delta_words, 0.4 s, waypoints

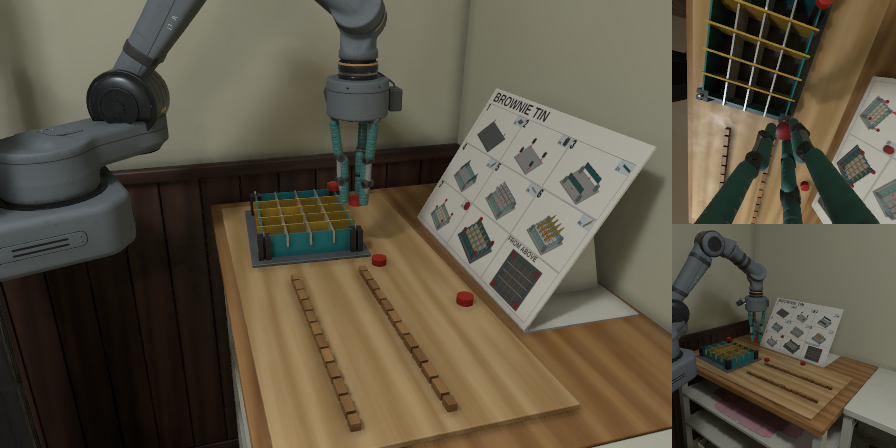R 34 348 906, 0 100 0, 32 0 95, 24. Base. Camera 470, 0 41 91, 100 0 0

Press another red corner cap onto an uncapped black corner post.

R right 1 down 14 close 9
